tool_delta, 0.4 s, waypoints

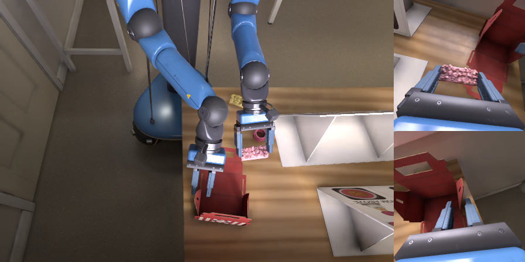R 51 673 148, -8 71 -70, -99 1 12, 29. L 213 681 272, 11 71 -70, -99 1 -15, 84. Base. Camera 746, 5 90 44, 100 -6 0

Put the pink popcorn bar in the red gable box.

R500500503501500500499 L500500500500500500491 B500500500
